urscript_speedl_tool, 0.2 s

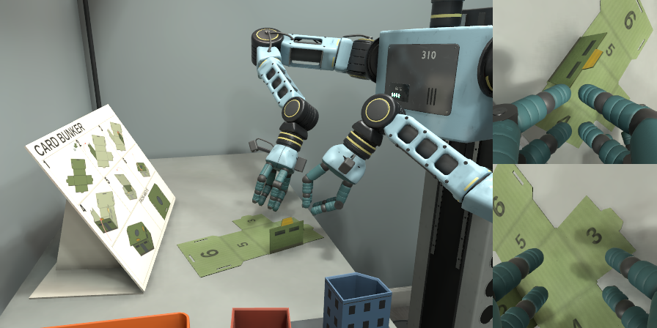R 40 351 840, -38 85 -37, 21 47 86, 49, tips 19 -33 131, 19 32 131, -19 32 131, -19 -32 131. L 129 315 738, -58 82 3, -77 -56 31, 5, tips 19 10 131, 19 -11 131, -19 -10 131, -19 11 131. Base. Camera 1204, -1 29 96, 100 2 0

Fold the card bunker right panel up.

speedl(in_tool([0.045, -0.003, 0.017, -0.13, -0.22, -0.64]), a=5) # right
rq_move(143) # right
set_thumb([0.000, 0.000, 0.000]) # right
set_index([0.000, 0.000, 0.000]) # right
set_middle([0.000, 0.000, 0.000]) # right
set_ring([0.000, 0.000, 0.000]) # right
speedl(in_tool([-0.031, 0.012, 0.014, -0.06, 0.17, -0.24]), a=5) # left
rq_move(244) # left
set_thumb([0.000, 0.000, 0.000]) # left
set_index([0.000, 0.000, 0.000]) # left
set_middle([0.000, 0.000, 0.000]) # left
set_ring([0.000, 0.000, 0.000]) # left
set_base([0.000, 0.000, 0.00])
